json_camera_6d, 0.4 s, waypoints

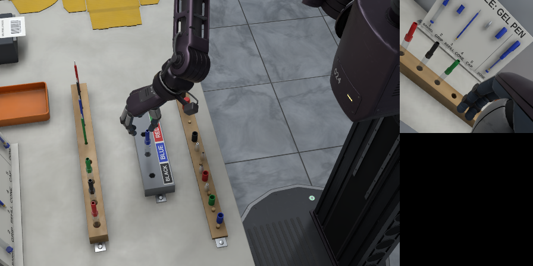R -125 -11 1249, -7 61 79, -98 9 -16, 25, tips 13 20 105, 20 58 105, 5 58 105, -8 34 55, -18 33 50. Base. Camera 1146, 6 -60 -80
{"arm": {"position": [-0.125, -0.011, 1.249], "rotation": [0.170, 0.790, -0.589, -0.983, 0.091, -0.162], "gripper": 0.025, "thumb": [0.013, 0.020, 0.105], "index": [0.020, 0.058, 0.105], "middle": [0.005, 0.058, 0.105], "ring": [-0.008, 0.034, 0.055], "little": [-0.018, 0.033, 0.050]}, "base": [0.000, 0.000, 0.000]}

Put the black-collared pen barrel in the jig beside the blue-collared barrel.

{"arm": {"position": [-0.227, 0.088, 1.177], "rotation": [0.219, 0.789, -0.574, -0.974, 0.139, -0.180], "gripper": 0.026, "thumb": [0.013, 0.020, 0.105], "index": [0.020, 0.059, 0.105], "middle": [0.005, 0.058, 0.105], "ring": [-0.008, 0.034, 0.056], "little": [-0.018, 0.033, 0.049]}, "base": [0.000, 0.000, 0.000]}
